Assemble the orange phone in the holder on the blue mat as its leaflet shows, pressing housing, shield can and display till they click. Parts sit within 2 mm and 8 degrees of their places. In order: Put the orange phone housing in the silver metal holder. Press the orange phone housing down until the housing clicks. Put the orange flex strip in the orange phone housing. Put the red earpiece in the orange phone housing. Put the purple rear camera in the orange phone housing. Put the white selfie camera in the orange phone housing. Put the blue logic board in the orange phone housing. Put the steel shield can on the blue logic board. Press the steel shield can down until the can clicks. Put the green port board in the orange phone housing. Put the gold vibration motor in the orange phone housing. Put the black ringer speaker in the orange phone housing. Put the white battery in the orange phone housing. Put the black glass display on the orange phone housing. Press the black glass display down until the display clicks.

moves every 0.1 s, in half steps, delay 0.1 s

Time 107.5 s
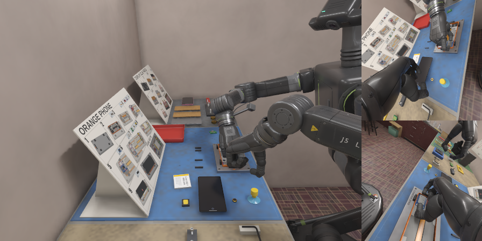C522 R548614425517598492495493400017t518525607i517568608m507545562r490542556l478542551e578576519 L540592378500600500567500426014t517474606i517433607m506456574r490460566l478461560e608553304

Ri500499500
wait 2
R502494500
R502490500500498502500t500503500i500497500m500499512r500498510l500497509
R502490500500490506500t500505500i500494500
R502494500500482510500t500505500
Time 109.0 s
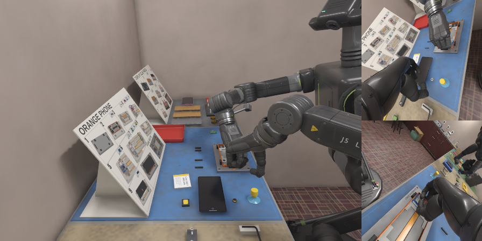C522 R547613424500600495528495404000t518535607i519552608m507544574r490540566l478539560e576575515 L540592378500600500567500426014t517474606i517433607m506456574r490460566l478461560e608553304

R502506502t500504500
R502510502
R502512500t500505500
R502516502
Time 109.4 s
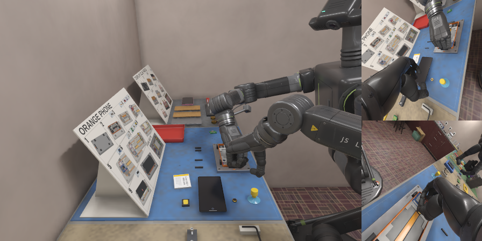C522 R547614424499600495529495405000t518538606i519552608m507544574r490540566l478539560e576576514 L540592378500600500567500426014t517474606i517433607m506456574r490460566l478461560e608553304

R502520500
R502524502t500500499
R502522500t501503498i501496498m500500498r500500498l501501498
Rt501506497i501494497m500500497r500500497
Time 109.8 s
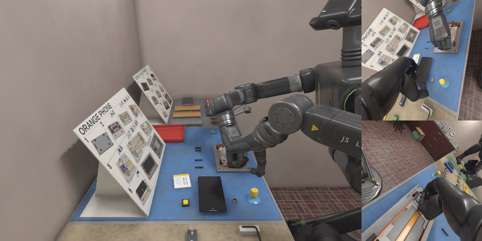C522 R547615424499600494529495404000t517540605i519552606m507544574r490540566l478539560e576576514 L540592378500600500567500426014t517474606i517433607m506456574r490460566l478461560e608553304

Ri501494498l501501497
R502520504m500500497r500500497l501500497
Rm500500497r500500497
R502516504t501505499i501497499r500500498l500500499
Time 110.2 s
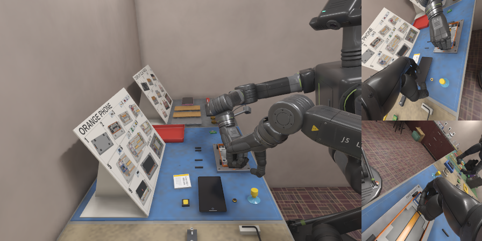C522 R547615424499600494529495405000t518540604i520551605m507544571r490541562l479540556e576577514 L540592378500600500567500426014t517474606i517433607m506456574r490460566l478461560e608553304

R502508504t500497502i499505502m500500501r500500501l500500501e500496502
R504498504t499488502i497515502r500500502l500500503
R504486504t499486503i498518503m499500505l500500503
R501478516t499484502i497518502m499500502r500500502
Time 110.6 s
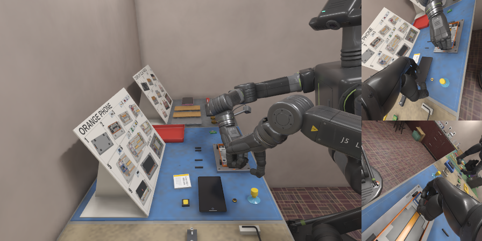C522 R547615424500600495529495405001t517535605i518559606m507544571r490540563l479539557e576575514 L540592378500600500567500426014t517474606i517433607m506456574r490460566l478461560e608553304

R498472538t500490501m500500502r500500502l500500502
R493476570500502500500t500497500i499502500m500500501r500500502
R491480599500504500500i500498500r500500502
R487488615502506500500e532490577
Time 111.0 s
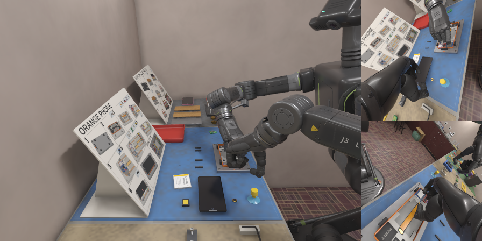C522 R545610433499600495529496404019t517523607i517571608m506544574r490540565l479539560e577574520 L540592378500600500567500426014t517474606i517433607m506456574r490460566l478461560e608553304

R487492617504508500500e536488574
R488494619504508500500e539490570
R489496617502508498500e541496564
R487500617502508498500e541496558
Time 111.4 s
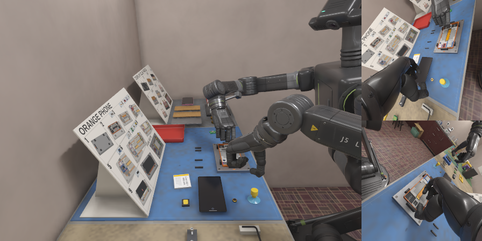C522 R542609457499600497523497403018t517524607i517569608m506544574r490540566l479539560e585572535 L540592378500600500567500426014t517474606i517433607m506456574r490460566l478461560e608553304

R486504619504508500500e541496552
R488506619504506500500e540496546
R487508617504506498500e538496540
R489510609502506500500e534498534
